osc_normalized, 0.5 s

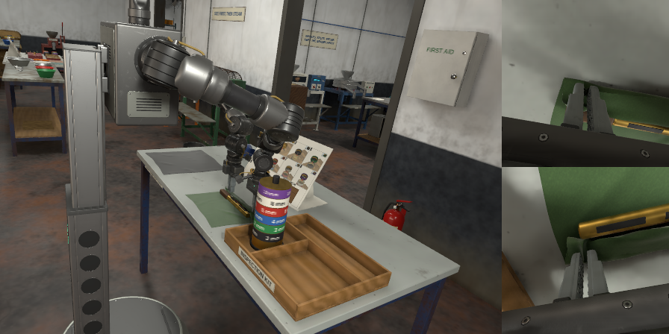R 479 -115 32, 0 0 -100, -6 100 0, 7. L 471 105 27, 0 0 -100, 6 -100 0, 7. Base. Camera -175 -1183 654, 47 82 -34, 88 -45 12

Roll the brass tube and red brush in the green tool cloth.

[-0.016, 0.001, 0.016, 0.000, 0.000, 0.000, 0.96, -0.015, 0.005, 0.013, 0.000, 0.000, 0.000, 0.97, 0.000, 0.000, 0.000]
